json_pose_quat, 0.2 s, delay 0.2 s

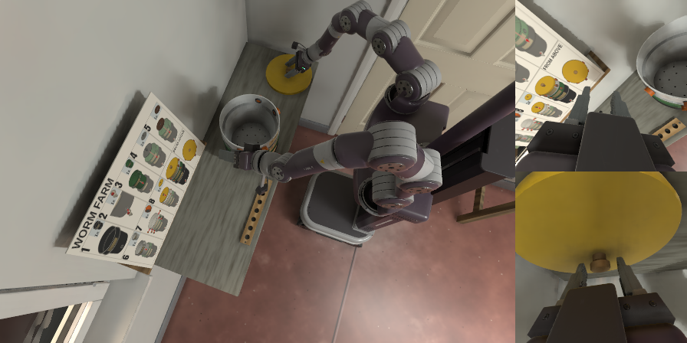R 532 -402 41, 61 17 -78, -27 96 0, 56. L 550 239 436, 83 -11 -54, -51 -52 -68, 40. Base. Camera 338 520 1310, 12 -28 -95, -94 -34 -2
{"right": {"position": [0.532, -0.402, 0.041], "rotation": [0.331, -0.129, 0.934, 0.045], "gripper": 0.056}, "left": {"position": [0.550, 0.239, 0.436], "rotation": [0.192, -0.754, 0.450, -0.439], "gripper": 0.040}, "base": [0.000, 0.000, 0.000]}

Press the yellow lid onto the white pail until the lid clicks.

{"right": {"position": [0.531, -0.402, 0.037], "rotation": [0.332, -0.128, 0.934, 0.044]}}
